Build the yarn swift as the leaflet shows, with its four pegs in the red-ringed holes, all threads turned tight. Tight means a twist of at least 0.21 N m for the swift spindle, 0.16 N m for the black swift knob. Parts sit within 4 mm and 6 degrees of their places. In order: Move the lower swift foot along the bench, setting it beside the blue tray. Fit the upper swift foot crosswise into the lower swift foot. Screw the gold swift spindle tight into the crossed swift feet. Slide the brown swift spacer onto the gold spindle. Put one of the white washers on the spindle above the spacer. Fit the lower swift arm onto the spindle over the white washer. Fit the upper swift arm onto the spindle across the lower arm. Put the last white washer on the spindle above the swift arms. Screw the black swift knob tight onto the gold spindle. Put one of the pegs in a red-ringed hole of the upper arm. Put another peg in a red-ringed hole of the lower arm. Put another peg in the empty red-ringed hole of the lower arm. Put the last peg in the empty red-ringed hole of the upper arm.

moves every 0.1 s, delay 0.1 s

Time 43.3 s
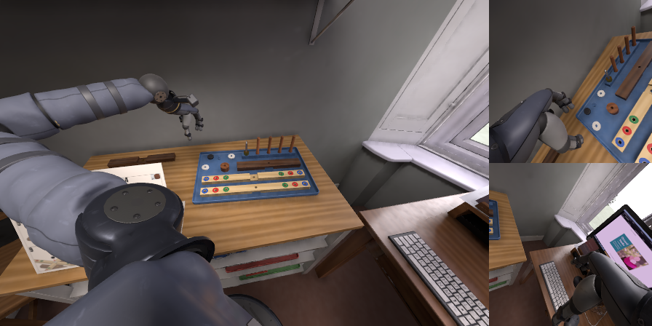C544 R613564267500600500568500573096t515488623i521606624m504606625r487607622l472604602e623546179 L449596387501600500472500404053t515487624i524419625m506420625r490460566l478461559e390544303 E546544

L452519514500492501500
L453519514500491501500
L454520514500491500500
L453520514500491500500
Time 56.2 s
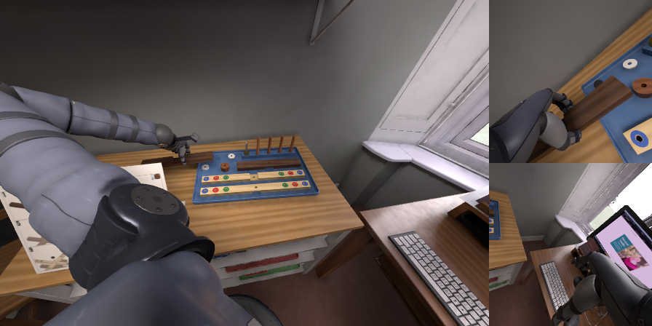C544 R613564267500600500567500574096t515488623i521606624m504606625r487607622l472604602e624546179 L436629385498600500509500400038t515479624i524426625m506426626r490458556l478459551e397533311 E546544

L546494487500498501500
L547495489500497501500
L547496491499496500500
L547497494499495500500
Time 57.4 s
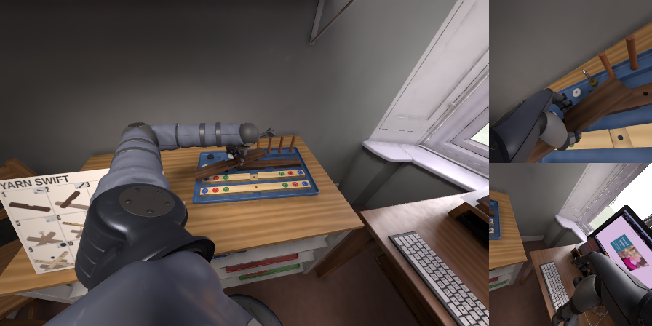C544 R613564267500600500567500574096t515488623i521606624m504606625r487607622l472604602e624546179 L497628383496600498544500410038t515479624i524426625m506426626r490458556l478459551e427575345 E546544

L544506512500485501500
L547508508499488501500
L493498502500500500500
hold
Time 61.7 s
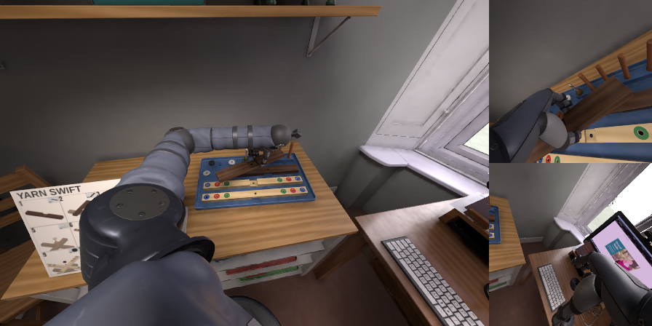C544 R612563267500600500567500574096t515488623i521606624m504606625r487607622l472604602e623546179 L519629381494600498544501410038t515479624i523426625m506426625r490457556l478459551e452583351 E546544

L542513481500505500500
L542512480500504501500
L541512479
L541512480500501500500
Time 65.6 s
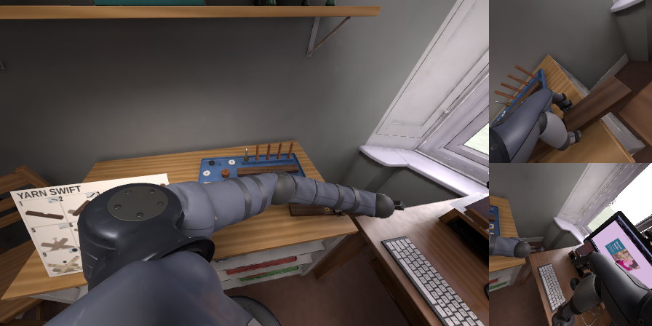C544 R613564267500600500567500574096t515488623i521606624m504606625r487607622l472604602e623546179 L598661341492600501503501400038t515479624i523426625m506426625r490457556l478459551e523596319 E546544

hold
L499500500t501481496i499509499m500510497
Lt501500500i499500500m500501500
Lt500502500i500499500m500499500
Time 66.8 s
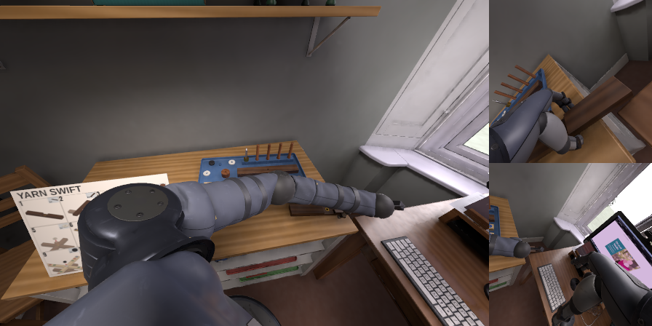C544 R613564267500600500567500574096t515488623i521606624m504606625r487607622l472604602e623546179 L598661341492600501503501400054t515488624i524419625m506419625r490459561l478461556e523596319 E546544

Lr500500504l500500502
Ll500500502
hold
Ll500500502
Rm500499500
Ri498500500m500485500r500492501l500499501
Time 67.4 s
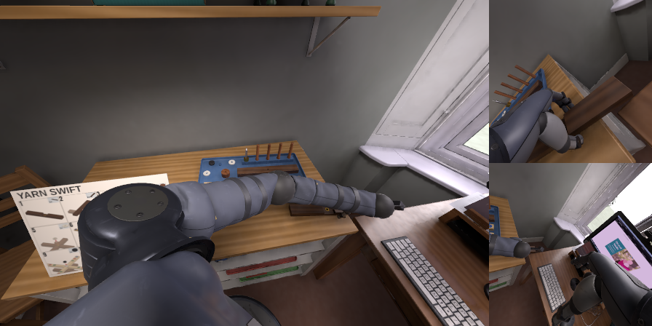C544 R613564267500600500567500574096t515488623i521606624m504606625r487607622l472604602e623546179 L598661341492600501502501400054t515488624i524419625m506419625r490460566l478461559e523596319 E546544

Ri496500500m500453485r500462496l502480507 Ll501500500
Ri495500500m501445465r502437471l505448498
Rm502458453r502447450l507438471
Ri498500500m502482464r502474451l505459452
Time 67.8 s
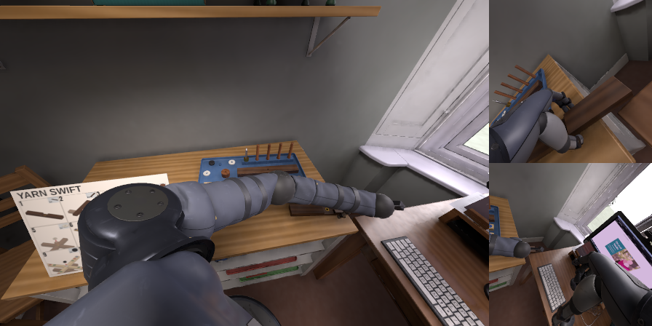C544 R613564267500600500567500574076t515488623i517605624m505553601r488553606l475566607e623546179 L598661341492600501502501400054t515488624i524419625m506419625r490460566l479461559e523596319 E546544

Rr501495473l502486462
Rl500500482
hold
R495501502501502500500t500508501i500492501r500500498 L500494500
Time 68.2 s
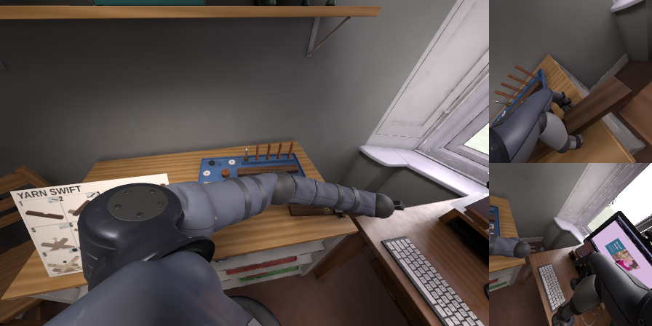C544 R613564267500600500567500574072t515488623i516605624m506543575r490540568l478538561e623546179 L598661341492600501502501400054t515488624i524419625m506419625r490460566l479461559e523596319 E546544

R487502505501505501500t500512501i500489501 L500485500e500491507
R477506510502509503500t500513501i500487501 L496475504
R467511514504512504500t500513500i500487500 L489468511
R461515517505515504500t500513500i500486500 L480470520500499499500
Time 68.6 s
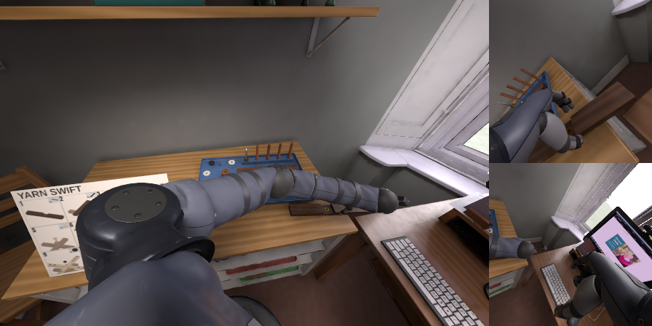C544 R605566271497600503574500567052t515501624i516592625m506543575r490540566l478539560e624545184 L597653342492600501502501400054t515488624i524419625m506419625r490460566l479461559e522593322 E546544

R458517518505516503500t500513500i500487500 L471476529
R457518519505516504500t500512500i500487500e494481540 L465484534499499499500
R458518519506516504500t500511500i500488500e488468537 L464488536499499499500
R460519518506516503500t500509500i500488500e483464539 L463490536500498498500
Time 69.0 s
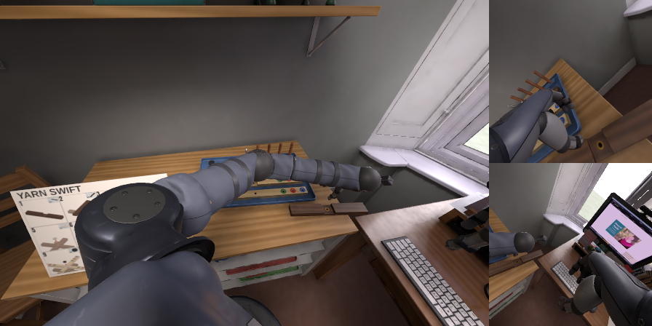C544 R588573278494599512588500548028t515516624i516575625m506543575r490540566l478539560e623541199 L585644355493600501504501400054t515488624i524419625m506419625r490460566l479461559e510590335 E546544

R461521517507516503500t500509500i500489500e480471544 L463491536
R463524518508516503500t500509500i500496500e478479547 L463494536500499499500
R465527520508515503500t500503500e474484549 L464494536499499499500
R469529522509515503500t501508498i501490498m500500499r500501499l501501498e471490549 L463495536499499499500
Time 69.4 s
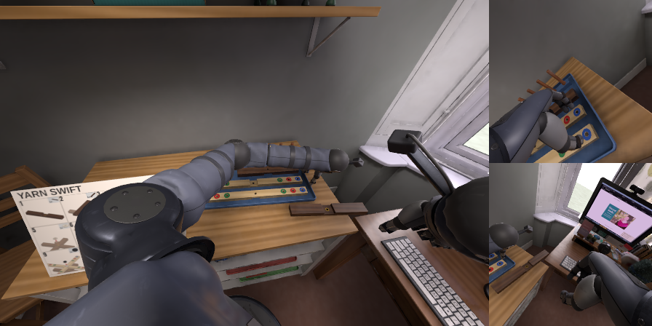C544 R571583287494597524596499526012t515527625i516565625m506543575r490540566l478539560e615528218 L569640370496600501506501400054t515488624i524419625m506419625r490460566l479461559e493589345 E546544

R472531523510515502500t500502500i500498500m500501500r500501500l501501499e472503550 L463496536500499498500
R475535523510514502500t500507498i500494498m500500499e475516548 L463497536
R479538523511513501500t501516495i502487495m500500497r500500498l500500498 L463497536500499498500
R484539524512512500500t499500500i499500500m499500500r500500501l500499500 L466501534500498499500e468493505
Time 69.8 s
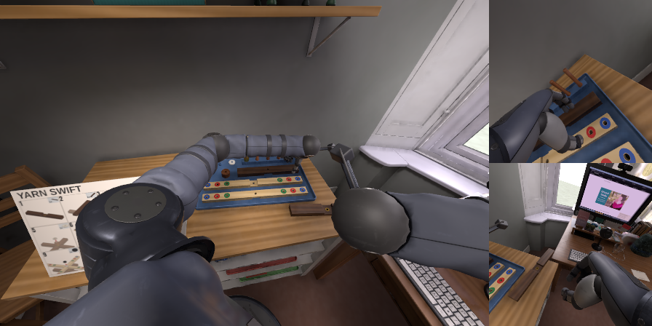C544 R560597297498592538600500505004t515533623i516559624m506544574r490541566l479540559e603529239 L553639386498600500507500400054t515488624i524419625m506419625r490460566l479461559e477586350 E546544

R487541524512510500500t500504499i500496499m500500499r500500499l500500499e484548534 L469507531500498499500e475495503
R491542524512508500500t499492503i498510503m500500502r500500501l500500502e492566526 L477512523500499499500e482499501
R494543523512506500500r500500501l500500501e494572517 L487515513
R497543523513504499500e494569508 L496512504
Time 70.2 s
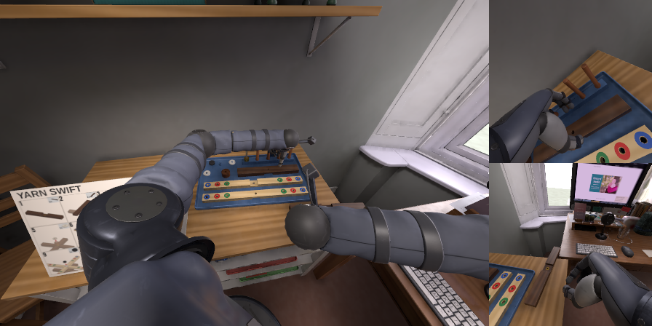C544 R555615309505584554600500491001t515535623i516558624m506543574r490540565l479539559e596549254 L542642398500600500509500400054t515488624i524419625m506419625r490460566l479461559e466584352 E546544

R501544523514500499500e497565498 L499506501
R506544522514496499500e502560488
R512543521514493499500e506547483
R514544518513491499500e504524489
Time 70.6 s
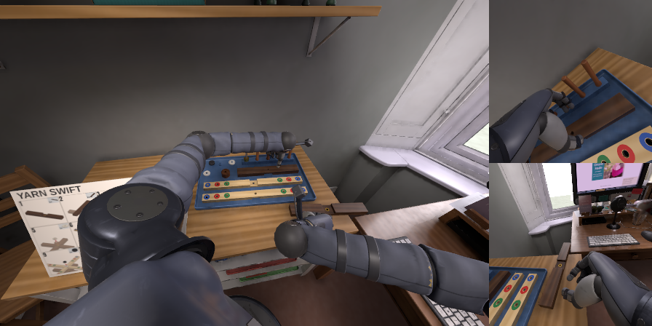C544 R555633319505572569600500492007t515531624i515562625m506544574r490540566l479539560e594576255 L541645398500600500509500400054t515488624i524419625m506419625r490460566l479461559e465585351 E546544

R512543514510492499500e496498504
R509536510507494500500e489485514
R506527506504497500500e489489512
R503517502e492497507
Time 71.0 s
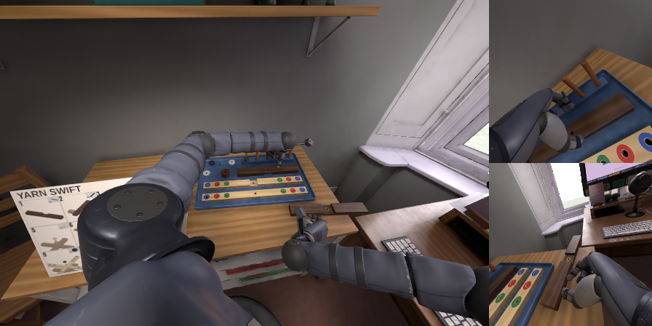C544 R559650326498562579600500503007t515531624i515562625m506544574r490540566l479539560e592579255 L541645398500600500509500400054t515488624i524419625m506419625r490460566l479461559e465585351 E546544

R502507500
hold
hold
hold
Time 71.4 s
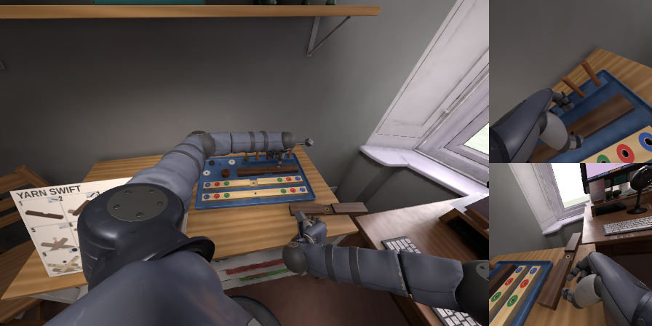C544 R560653326498561579600500503007t515531624i515562625m506544574r490540566l479539560e590579257 L541644398500600500509500400054t515488624i524419625m506419625r490460566l479461559e465585351 E546544

hold
L500491499
L499481497500499500500
L497471493500496500500
L495465487500492500500
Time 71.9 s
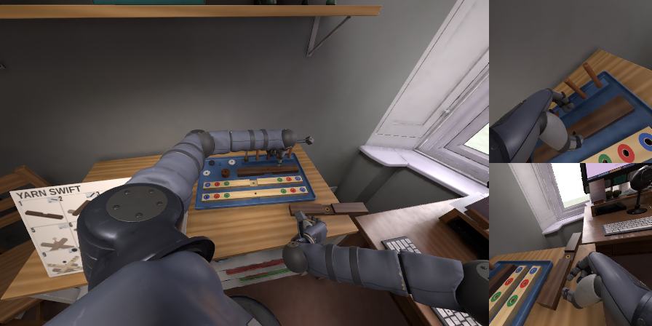C544 R560653326498562579600500503007t515531624i515562625m506544574r490540566l479539560e590579257 L540641398500600500509500400054t515488624i524419625m506419625r490460566l479461559e464584352 E546544

L492462481500488500500
L489463477500486500500
L486470478500487500500e495490502
L483480485499491501500e492490502
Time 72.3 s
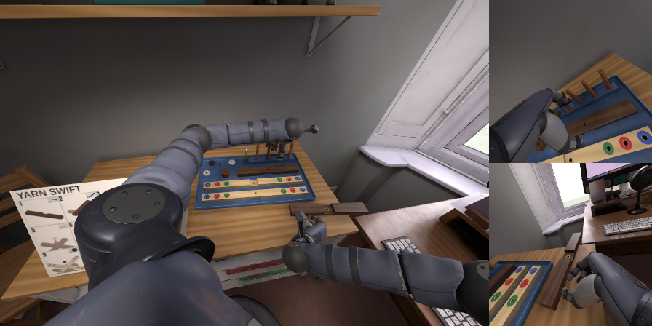C544 R560653326498562579600500503007t515531624i515562625m506544574r490540566l479539560e590579257 L537625391501600501525500403054t515488624i524419625m506419625r490460566l479461559e463580353 E546544

L478500501499501501500
L475520515500511500500
L475533521500515500500
L479537520500514500500
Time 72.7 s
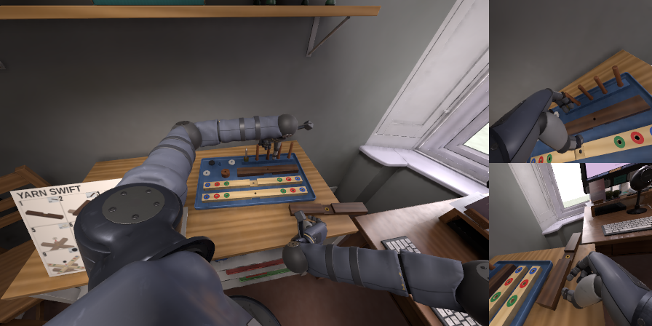C544 R560653326498562579600500503007t515531624i515562625m506544574r490540566l479539560e590579257 L528624390500600500525500403054t515488624i524419625m506419625r490460566l479461559e454578353 E546544

L486536513500510500500
L492532507500505500500
L497526503500502500500
L499519501500501500500
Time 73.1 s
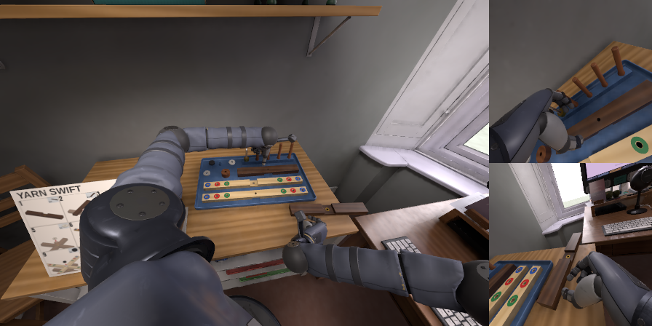C544 R560652326498562579600500503007t515531624i515562625m506544574r490540566l479539560e590579257 L522639396500600500510500400054t515488624i524419625m506419625r490460566l479461559e446581350 E546544

L500510500
hold
hold
hold
hold
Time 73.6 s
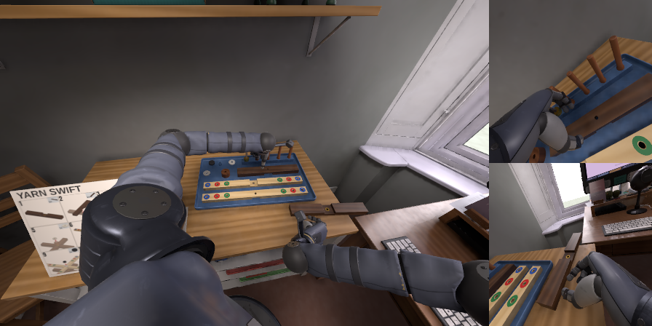C544 R560653326498562579600500503007t515531624i515562625m506544574r490540566l479539560e590579257 L521645397500600500509500400054t515488624i524419625m506419625r490460566l479461559e446583350 E546544

Le500496501
Le501489503
Le501486504
Le502486504
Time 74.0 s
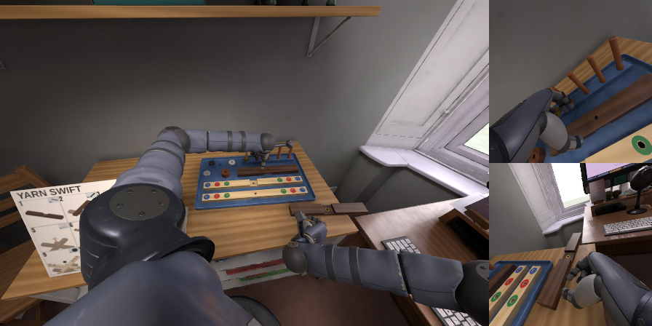C544 R560653326498562579600500503007t515531624i515562625m506544574r490540566l479539560e590579257 L522645397500600500509500400054t515488624i524419625m506419625r490460566l479461559e447581351 E546544

Le501487503
Le502486503
Le502486503
hold
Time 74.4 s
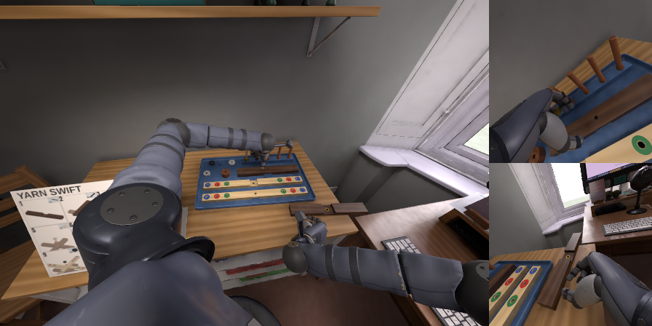C544 R560653326498562579600500503007t515531624i515562625m506544574r490540566l479539560e590579257 L522645397500600500509500400054t515488624i524419625m506419625r490460566l479461559e448575352 E546544

hold
hold
L500501500
L500510500
L500520500
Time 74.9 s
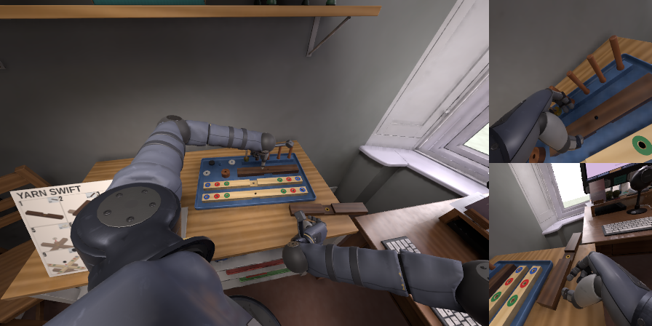C544 R560653326498562579600500503007t515531624i515562625m506544574r490540566l479539560e590579257 L521645397500600500509500400054t515488624i524419625m506419625r490460566l479461559e448573353 E546544

L500528500
L500529500
L500523499
L500515499
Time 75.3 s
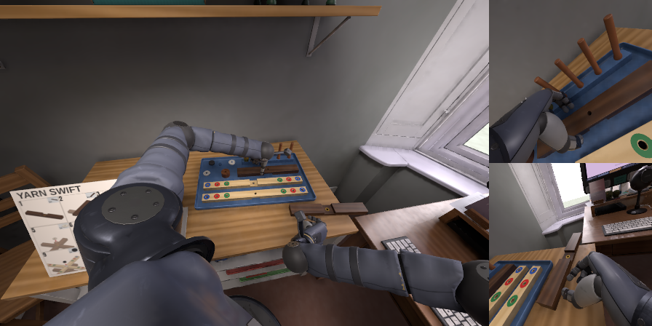C544 R560653326498562579600500503007t515531624i515562625m506544574r490540566l479539560e590579257 L521657397500600500509500400054t515488624i524419625m506419625r490460566l479461559e450577352 E546544

L500508500
hold
hold
Lt500496500i500504500m500504500
Lt500488500i500512500m500512500
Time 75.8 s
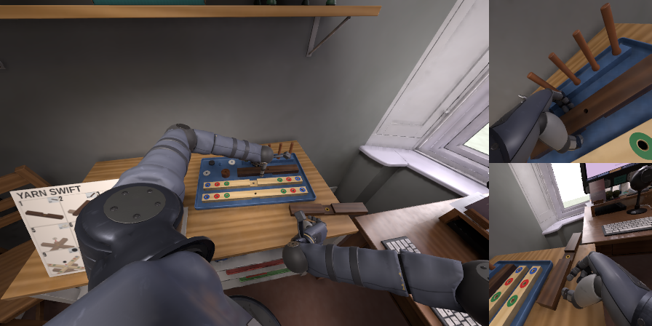C544 R560653326498562579600500503007t515531624i515562625m506544574r490540566l479539560e590579257 L521660397500600500509500400054t515488624i524419625m506419625r490460566l479461559e452579352 E546544

Li500512500
Lt500493500i500511500m500512500
Lt501494499i500501500m500502499
L500500499t502479495i499506498m500506497r500500498l500500498
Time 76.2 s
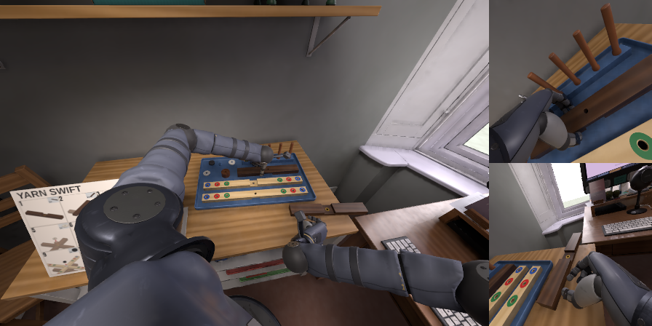C544 R560653326498562579600500503007t515531624i515562625m506544574r490540566l479539560e590579257 L521659397500600500509500400040t515483625i524428626m506428626r490460566l479461559e451579352 E546544

Lt503465489i498512496m499512494r500500497
Lt503464488i498516496m499515494l501500497
Lt503465488i498519495m499519494r500500497
Lr500500497l501500498
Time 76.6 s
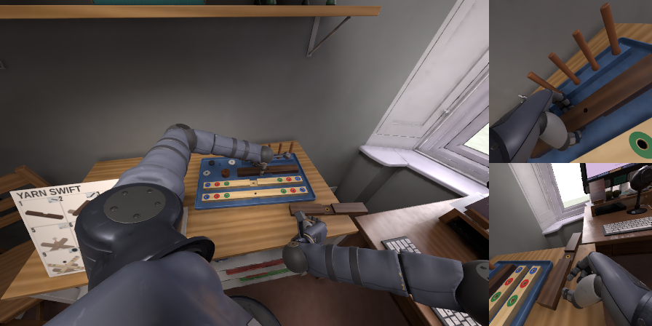C544 R560653326498562579600500503007t515531624i515562625m506544574r490540566l479539560e590579257 L521660397500600500509500400038t515479624i523426625m506426625r490460563l479461557e451579352 E546544

L500499500l500500498
L500496500r500500497l500500498
L500493500
L500489500r499499497l500499498
